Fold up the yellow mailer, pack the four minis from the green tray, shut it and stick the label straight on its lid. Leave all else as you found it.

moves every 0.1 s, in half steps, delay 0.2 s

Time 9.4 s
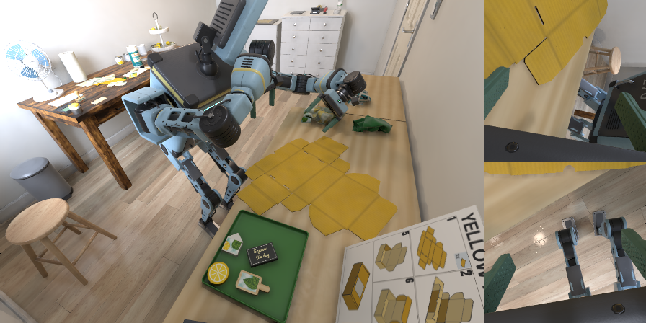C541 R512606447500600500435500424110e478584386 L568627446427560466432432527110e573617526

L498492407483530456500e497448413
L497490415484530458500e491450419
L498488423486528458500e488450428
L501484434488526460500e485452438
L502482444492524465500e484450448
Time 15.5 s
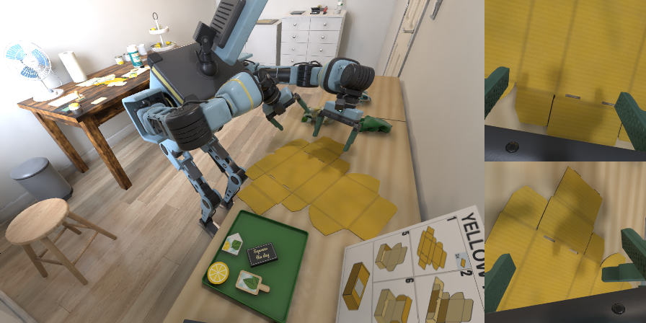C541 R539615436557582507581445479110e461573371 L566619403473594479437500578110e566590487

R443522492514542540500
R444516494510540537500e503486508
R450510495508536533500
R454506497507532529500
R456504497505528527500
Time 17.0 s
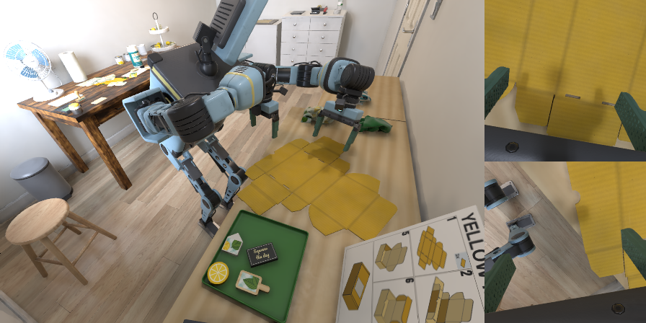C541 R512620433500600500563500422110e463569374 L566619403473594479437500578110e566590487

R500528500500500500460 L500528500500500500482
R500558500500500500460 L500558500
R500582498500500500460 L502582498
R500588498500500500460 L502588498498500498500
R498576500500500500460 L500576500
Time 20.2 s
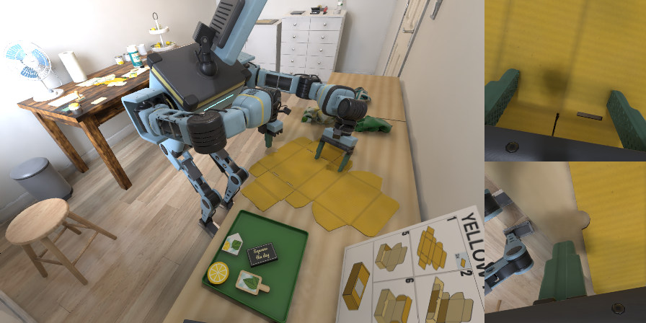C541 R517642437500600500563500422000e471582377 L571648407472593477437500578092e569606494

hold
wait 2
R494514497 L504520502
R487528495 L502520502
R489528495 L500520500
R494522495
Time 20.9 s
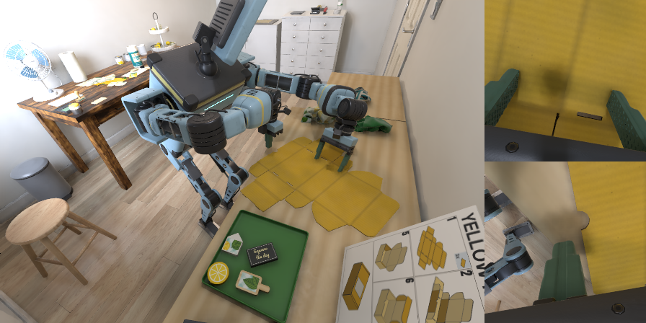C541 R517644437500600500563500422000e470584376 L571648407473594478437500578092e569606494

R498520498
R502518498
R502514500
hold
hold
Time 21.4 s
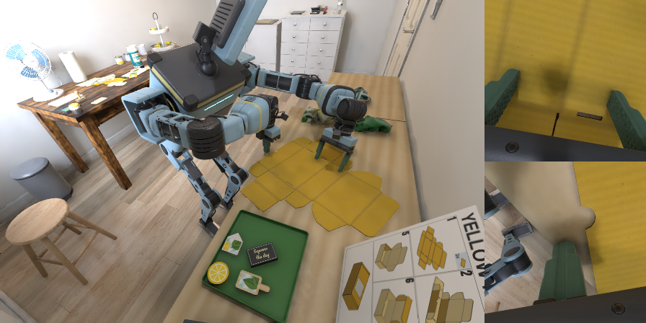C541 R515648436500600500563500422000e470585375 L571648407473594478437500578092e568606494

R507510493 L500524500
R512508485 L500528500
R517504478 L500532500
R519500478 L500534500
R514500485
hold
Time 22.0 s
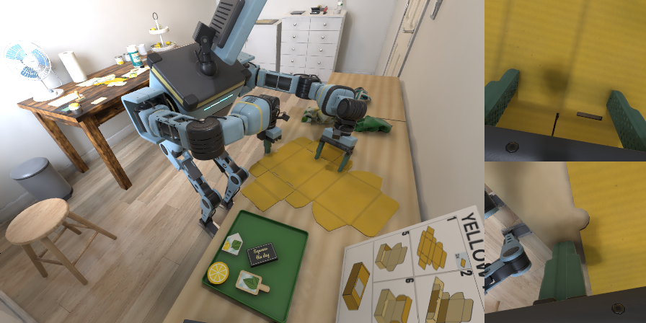C541 R517648434500600500563500422000e469586374 L571648407473594478437500578092e568606494

hold
R507490495e500486502
R507478493e498480502
R509470491e496482500
R511468489e496482500
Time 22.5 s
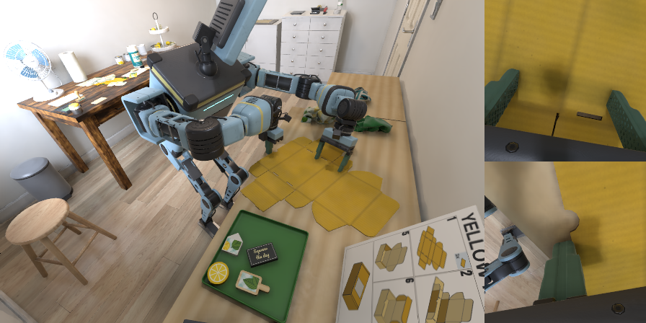C541 R517647434500600501563501422000e469584374 L571648407473594478437500578092e568606494

R513470487e494480499
R513472487498502498500
R504494498493502493500
R495522510487500489500
R495536510485500486500
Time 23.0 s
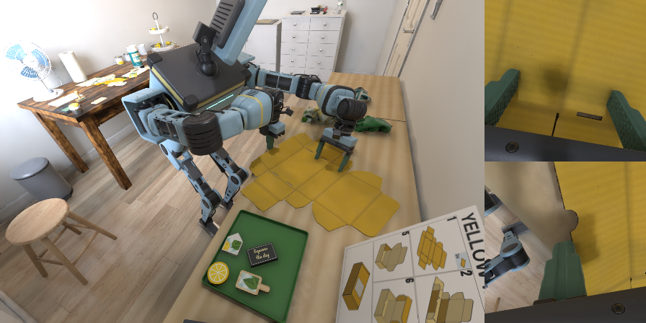C541 R519640432500600500562500422000e468580375 L571648407473594478437500577092e568606494

R499540506487500489500
R504526496491500493500
R507508491494500497500
R509488489489500491500
R511476487480500484500
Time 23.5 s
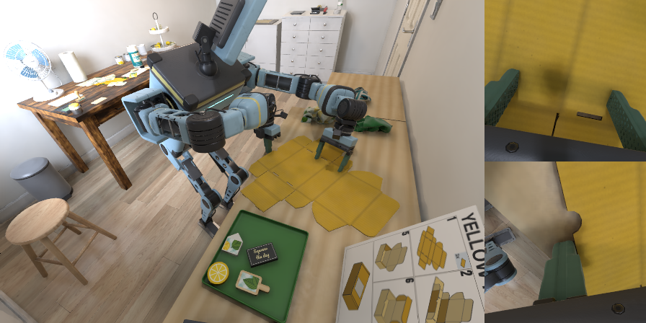C541 R518648433509599489562486423000e470581377 L571648407473594478437500577092e568606494

R516468484475500475500
R519464478477502471500
R525466471484502476500e488464501
R528472465494502483500e481474490
R533478459501502490500
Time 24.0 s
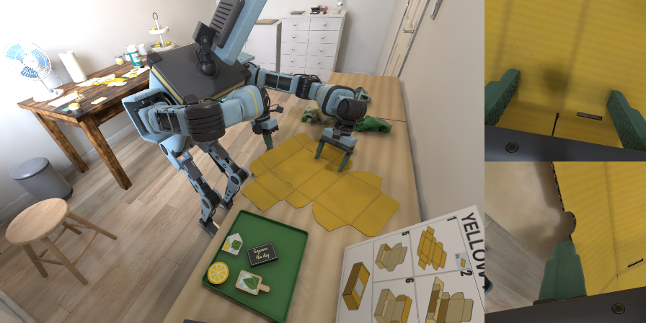C541 R520641431527592473557462427000e470572379 L571648407473594478437500577092e568606493

R535484454507500495500
R537490452514500504500
R537498452521500514500
R538508450524498521500
R536518450528496523500
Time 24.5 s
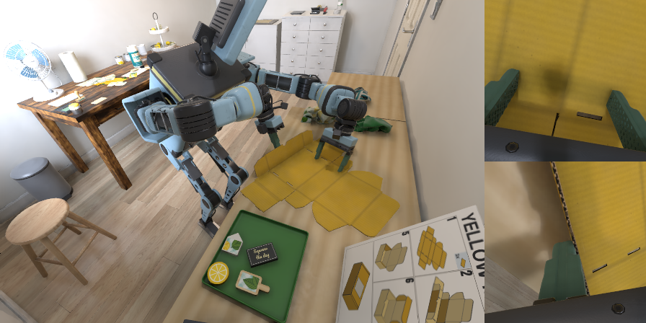C541 R527635422530593479556465425000e464573373 L571648407473594478437500577092e568606494

R531530455528496523500
R526536463526498521500
R519540472520498516500
R515542477513498511500
R512546481505500507500
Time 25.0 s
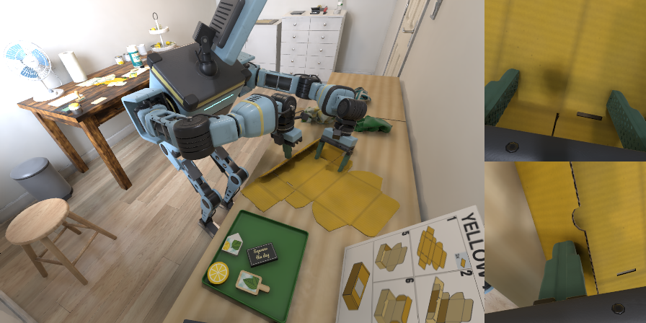C541 R535639412512599503562494422000e464584370 L571648407473594478437500577092e568606493

R510552481e504518500
R508548485
hold
R505544487
hold
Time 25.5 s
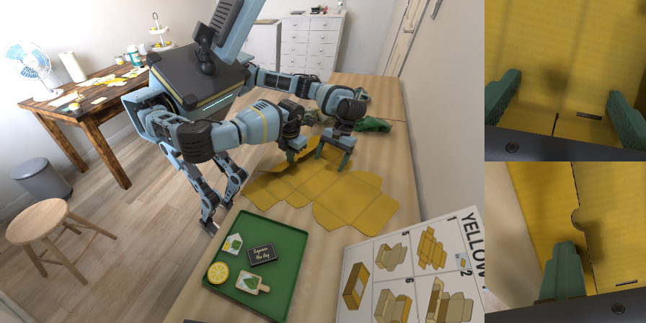C541 R536641411509599507563499422000e464585370 L571648407473594478437500578091e568606493

R505540489
hold
hold
hold
hold
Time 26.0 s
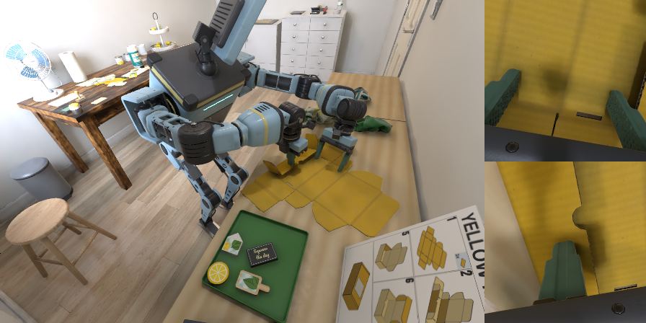C541 R537643410509599506563499422000e465586370 L571648407473594478437500578091e568606493

hold
hold
hold
hold
R496502502496500500500
R487478513490502495500
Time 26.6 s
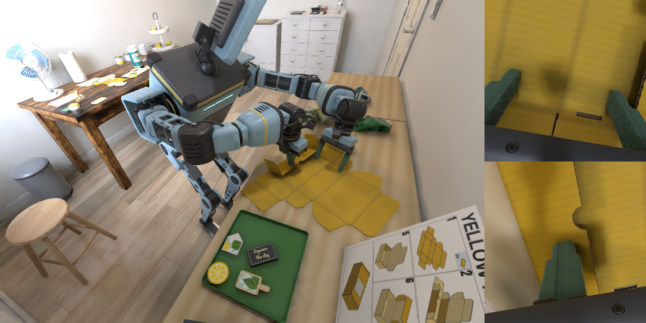C541 R537643410509599506563499422000e465586370 L571648407473594478437500578091e568606493

R475462529485502488500
R467458541480504484500
R461474548485510486500
R455492547493518491500e495470506
R457504527502536496500e494480501
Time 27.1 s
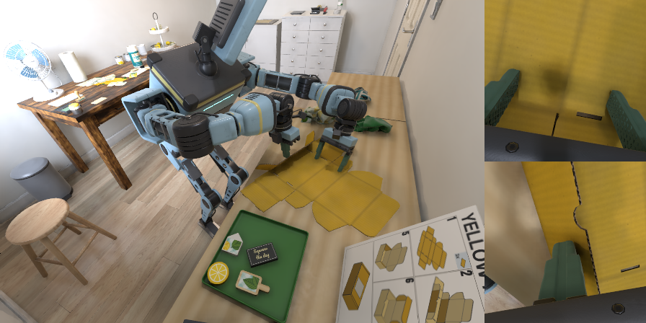C541 R531635417519598493559483421000e463577370 L571648407473594478437500578091e568606494

R465508508510552499500e489492493
R470512497512560499500e487500489
R471512493512562499500e487502489
R469512493512562499500e482502484
R469514491512562499500e482504484
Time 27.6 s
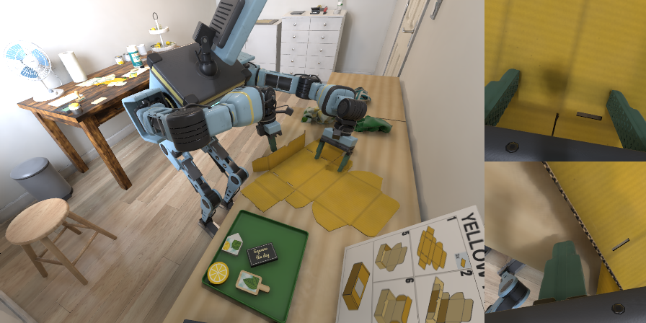C541 R520637422518598489522485404000e460574369 L571648407473594478437500578091e568606494

R471514487510562499500e483504486
R471514485508562497500e481502486
R472516481507562495500e479500486
R474516477507562495500e477498485
R475516475504562496500
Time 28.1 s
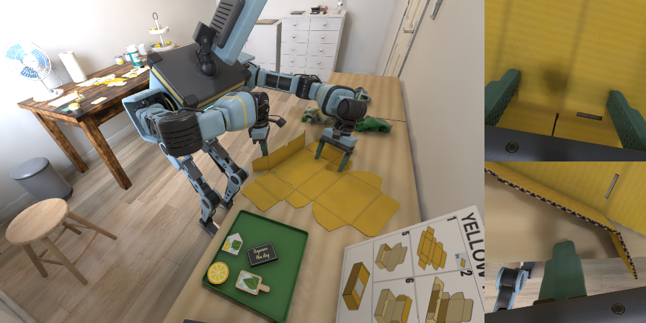C541 R511640419514598489465495406000e455575365 L571648407473594478437500578091e568606494

R475516473504560496500
R476514459502546496500
R478514443500530496500
R494508429498514498500
R516500425500504500500
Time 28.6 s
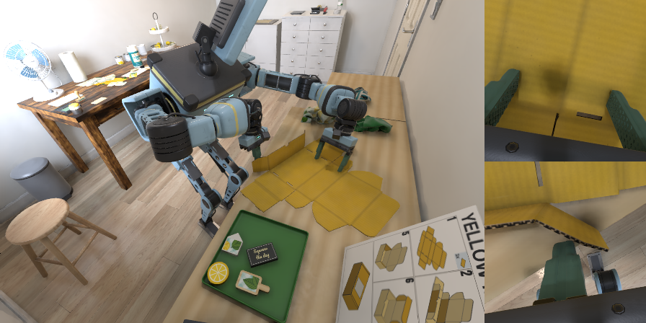C541 R504643410512598486424500435000e447576360 L571648407473594478437500578091e568606494

R541488436504500504500e485500492
R559480454507500507500e513494507
R570472484509500509500
R573472510509500507500
R563480531506500505500
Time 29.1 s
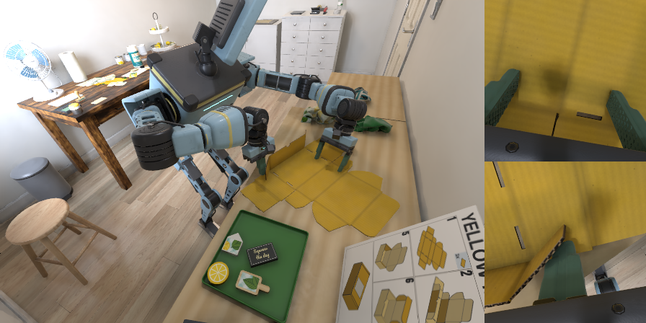C541 R512641395509599489422500438000e446577359 L571648407473594478437500578091e568606494

R550492542
R534498542502500500500
R520502540
R508504539e518492516
R502504536
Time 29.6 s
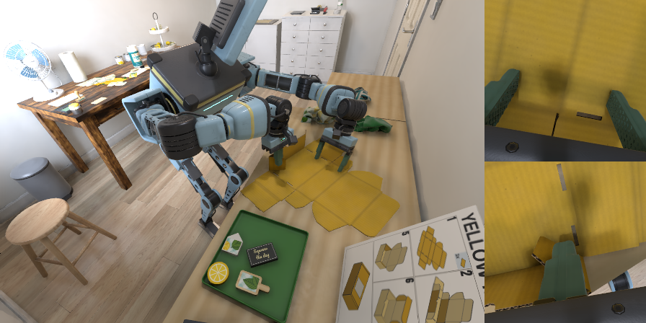C541 R525637404505600493422500438000e458577367 L571648407473594478437500578091e568606494

R500504522
hold
hold
R510478485
R518452468
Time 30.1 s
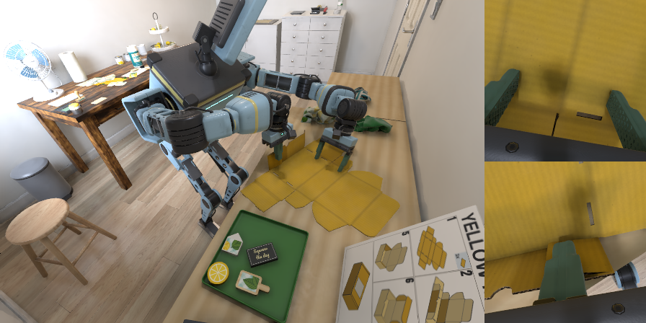C541 R525637410506600493422500438000e460575369 L571648407473594478437500578091e568606494

R516442445
R508452426
R502480408498500500500
R495512397496500500500e463508472
R492532392496500500500e465514472
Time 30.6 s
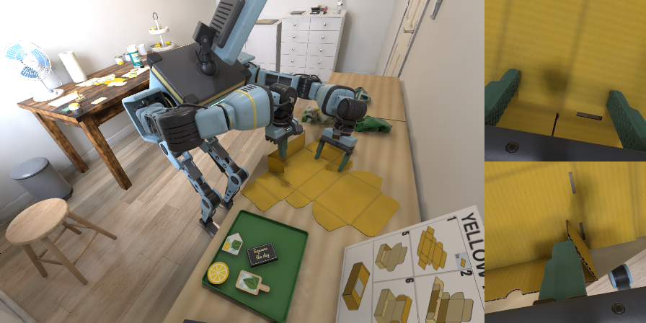C541 R527625398506600493422501438000e455573366 L571648407473594478437500578091e568606494

R492534392494500499500
R490538392
R491542398496500500500
R496558425496500500500
R501570456
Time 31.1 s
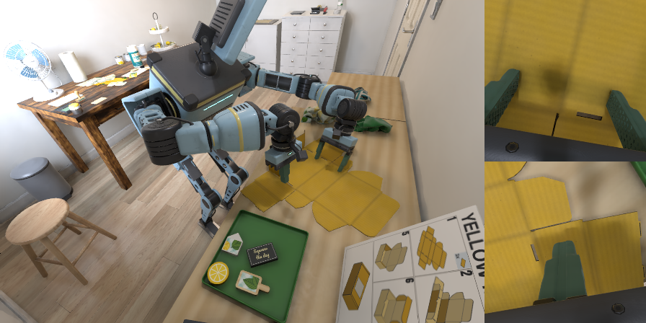C541 R525633369507599490422499438000e446579358 L571648407473594478437500578091e568606494

R502562480e500522496
R501542492
R502530500
R502526500
R504516498
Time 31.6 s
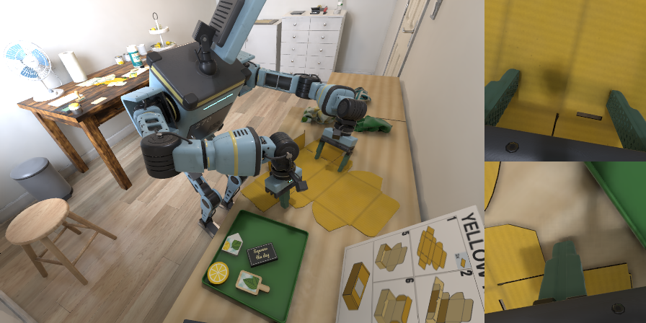C541 R524647361507599488422498438000e445585357 L571648407473594478437500578091e568605494

hold
hold
R510508503
R515506508
R523504513
